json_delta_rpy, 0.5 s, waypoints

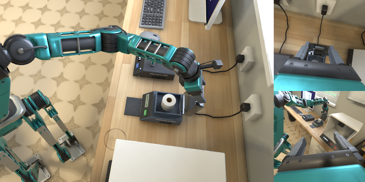R 341 -105 371, 5 95 -29, 91 8 41, 94. L 473 672 213, 35 36 -86, 71 -71 -1, 64. Camera 632 230 954, -36 30 -88, 61 79 2

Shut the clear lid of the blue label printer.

{"right": {"position": {"x": 0.0, "y": 0.0, "z": 0.1}}, "left": {"position": {"x": 0.6, "y": -0.2, "z": -0.2}, "rotation": {"roll": 0.1, "pitch": -0.1, "yaw": 0.0}, "grip": 0.29}}
